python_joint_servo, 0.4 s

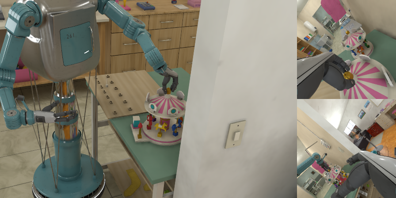R joints -12 19 24 86 118 -75 -7, 348 -286 242, 6 100 6, 100 -6 -2, 96, tips 15 -12 123, 21 106 124, 4 106 125. L joints 75 -2 -76 35 35 -100 114, 595 158 254, 0 0 -100, -20 -98 0, 30, tips 16 -24 124, 21 -69 125, 4 -69 125. Torso joints 468. Base. Camera 1417 -1162 1084, -50 71 -50, 79 61 7
right.servo_j([-0.208, 0.335, 0.419, 1.493, 2.058, -1.304, -0.127])
right.gripper.move(0.096)
right.move_thumb(0.015, -0.012, 0.123)
right.move_index(0.021, 0.106, 0.124)
right.move_middle(0.004, 0.106, 0.125)
left.servo_j([1.307, -0.040, -1.325, 0.614, 0.602, -1.747, 1.984])
left.gripper.move(0.030)
left.move_thumb(0.016, -0.024, 0.124)
left.move_index(0.021, -0.069, 0.125)
left.move_middle(0.004, -0.069, 0.125)
torso.move(0.468)
base.move(0.000, 0.000, 0.000)

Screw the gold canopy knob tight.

right.move_index(0.022, 0.106, 0.124)
left.servo_j([1.302, -0.017, -1.331, 0.657, 0.609, -1.761, 1.993])
left.gripper.move(0.028)
left.move_thumb(0.016, -0.027, 0.124)
left.move_index(0.021, -0.067, 0.125)
left.move_middle(0.004, -0.067, 0.125)
